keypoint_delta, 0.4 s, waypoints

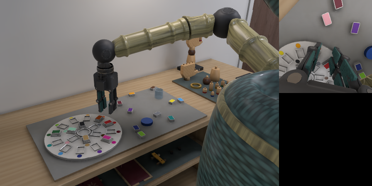R -130 507 907, -1 100 0, 94 1 -35, 32. Camera 578, 0 44 90, 100 0 0

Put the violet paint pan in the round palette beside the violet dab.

R579511552498500491503500508
